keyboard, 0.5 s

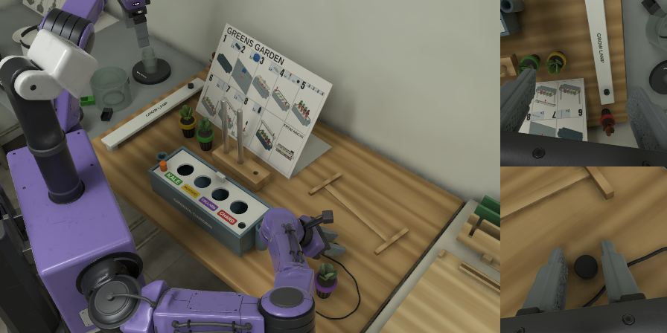R 212 1099 761, 73 64 24, 32 0 -95, 37. L -304 774 1214, 0 100 0, -46 0 89, 94. Base. Camera 1133, 0 73 68, 100 0 0

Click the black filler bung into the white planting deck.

R> d1 f2
